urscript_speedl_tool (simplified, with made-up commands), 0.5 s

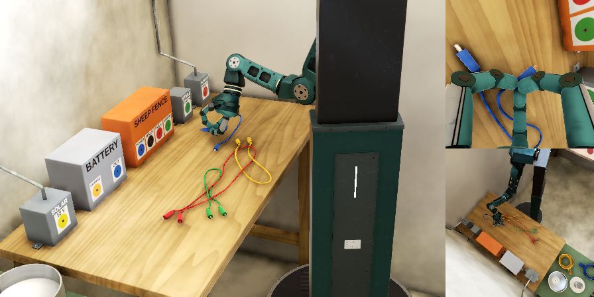R -104 940 1826, -54 83 11, -25 -28 93, 3, tips 0 -12 137, 5 3 133, -10 6 136. Base. Camera 983, -3 49 87, 100 6 0

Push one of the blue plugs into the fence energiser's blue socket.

speedl(in_tool([0.181, -0.079, 0.026, -0.15, 0.03, 0.18]), a=5)
rq_move(255)
set_thumb([0.000, 0.000, 0.000])
set_index([0.000, 0.000, 0.000])
set_middle([0.000, 0.000, 0.000])
set_base([0.000, 0.000, 0.000])
